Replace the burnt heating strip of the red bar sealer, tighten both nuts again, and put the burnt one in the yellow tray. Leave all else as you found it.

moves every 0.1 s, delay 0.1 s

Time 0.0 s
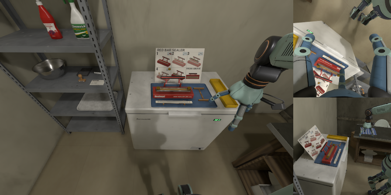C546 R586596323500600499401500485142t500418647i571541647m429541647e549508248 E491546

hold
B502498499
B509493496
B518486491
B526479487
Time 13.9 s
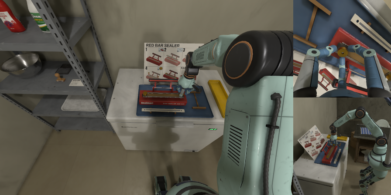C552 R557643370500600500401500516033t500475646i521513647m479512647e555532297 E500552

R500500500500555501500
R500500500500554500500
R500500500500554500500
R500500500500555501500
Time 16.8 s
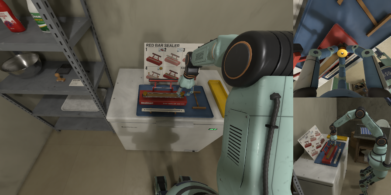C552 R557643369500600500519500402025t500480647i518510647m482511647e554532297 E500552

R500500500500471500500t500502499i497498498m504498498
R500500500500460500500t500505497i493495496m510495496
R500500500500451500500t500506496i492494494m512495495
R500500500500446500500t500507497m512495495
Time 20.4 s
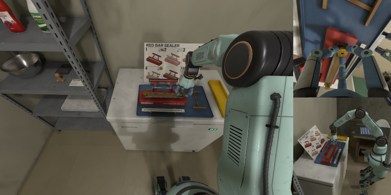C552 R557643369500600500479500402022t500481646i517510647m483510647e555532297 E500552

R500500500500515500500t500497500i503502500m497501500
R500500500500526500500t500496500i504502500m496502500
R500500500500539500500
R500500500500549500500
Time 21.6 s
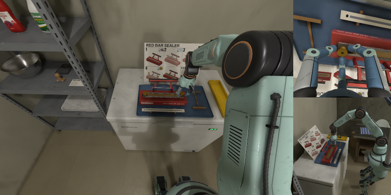C552 R557643370500600500416500555033t500475646i521512647m479513647e555532297 E500552

R500500500500555500500
R500500500500554500500
R500500500500554501500
R500500500500555501500
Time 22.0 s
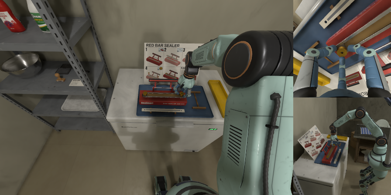C552 R557643370500600500483500599033t500475646i521512647m479513647e555532297 E500552

R500500500500554500500
R500500500500555500500
R500500500500555501500
R500500500500554501500
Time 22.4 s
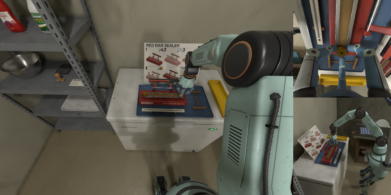C552 R557643370500600500561500579033t500475646i521512647m479513647e555532297 E500552

R500500500500554500500
R500500500500555500500
R500500500501554500500
R500500500501554500500
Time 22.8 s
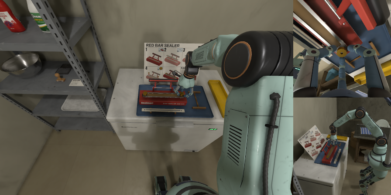C552 R557643370500600500600500509033t500475646i521512647m479513647e555532297 E500552

R500500500500554501500
R500500500500555501500
R500500500500554500500
R500500500500552500500
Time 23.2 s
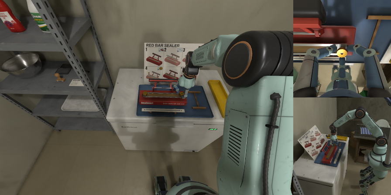C552 R557643370500600500574500433033t500475646i521512647m479513647e555532297 E500552

R500500500500548501500
R500500500500540501500
R500500500500524500500
hold
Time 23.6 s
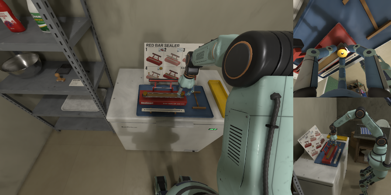C552 R557643370500600500518500402033t500475646i521512647m479513647e555532297 E500552

R500500500500501500500
hold
Rt500504501i495497500m505497500
R500500500500499500500
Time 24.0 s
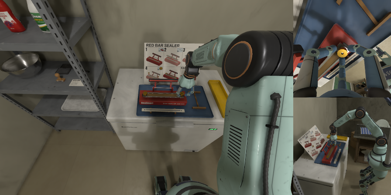C552 R557643370500600500515500401032t500476647i521512647m479512647e555532297 E500552

R500500500500498500500t500505500m505497500
R500500500500497500500t500506500i495497500m501499500
R500500500500493500500t500506499i499500499m501499499
R500500500500483499500t500501500i498499499m503498499
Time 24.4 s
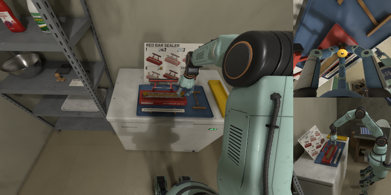C552 R557643370500600500521500402024t500482647i517510648m481510648e555532297 E500552

R500500500500471499500t500504498i494496497m509496497
R500500500500459500500t500507496i489493495m514494494
R500500500500451500500i491494495m513495494
R500500500500447500500t500508496
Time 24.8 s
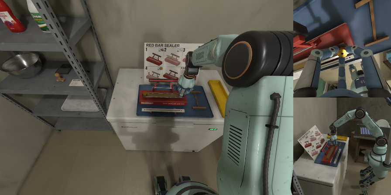C552 R557643370500600500571500430021t500482647i516509646m482509647e555532297 E500552

R500499500500446499500t500509496i490495495m514494493
R500499500500447499500i488494495m515494493
R501499500500446500500t500510496m515493493
R501499500500445500500
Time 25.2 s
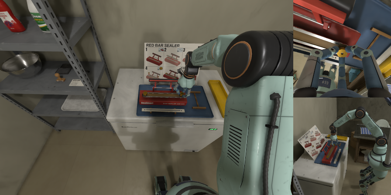C552 R557643370500600500600500503021t500482647i516508646m483509647e555532297 E500552

R501499500500446500500
R501499500500446499500t500511495m515494493
R501500500500446499500
R501499500500445500500
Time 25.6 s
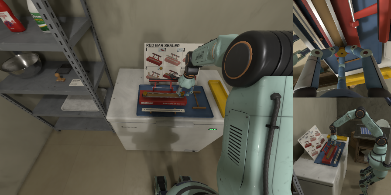C552 R557643369500600500566500575021t500482647i516508647m483509647e555532297 E500552

R501499501500446500500
R501500501500447499500
R501499501500446499500
R501499501500445500500
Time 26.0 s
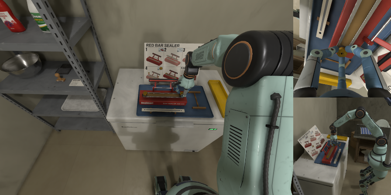C552 R557643369500600500490500600021t500482647i516508647m483509647e555532297 E500552

R501500501500446500500
R501499501500446499500
R501499502501446499500
R500499502501446500500i487495494
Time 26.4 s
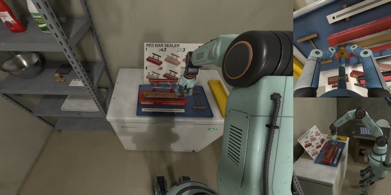C552 R557643369500600500420500560021t500482647i517508647m483509647e555532297 E500552

R500499502500446499500
R500500502500447499500
R500499501500446499500
R500499501500446500500
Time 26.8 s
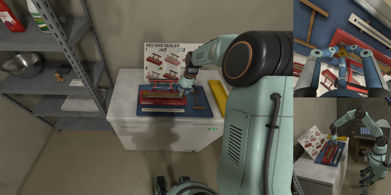C552 R557643369500600500401500484021t500482646i516509647m483509647e555532297 E500552

R500500501500445500500
R499499501501446500500
R499499501501447500500
R499500501500452499500
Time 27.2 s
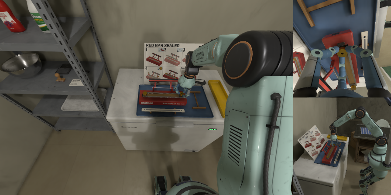C552 R557643369500600500444500417021t500482646i516509647m483510647e555532297 E500552

R499500500500460499500
R499499500500477500500
Ri486495493
R500500500501499500500
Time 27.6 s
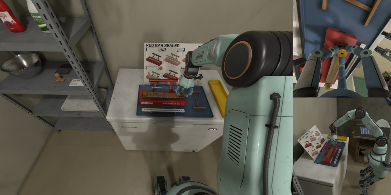C552 R557643369500600499479500402021t500482646i516509647m483510647e554532297 E500552

hold
R499499500500500500500t500508496i488496495m512494494
Rt500507497i490497496m510495495
Rm511494495
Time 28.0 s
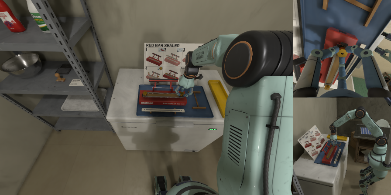C552 R557643370500600500479500402021t500482646i516509647m483510647e554532297 E500552

Rt500506498i492497497m509495496
R500500500500502500500t500502499i497499499m503498499
R500500500500506500500t500499500i501500500m499501500
R499500500500516501500t500497500i503502500m497502500
R499500500500526501500t500495500i504503500m496502500
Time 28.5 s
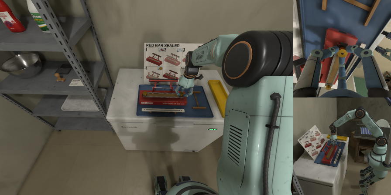C552 R557643370500600500472500404024t500481647i518509647m482511647e555532297 E500552

R500500500500538500500t500494499i504504499m496502499
R500500500500548500500t500496500
R500500500500552500500i501501500m499500500
R500500500500553500500
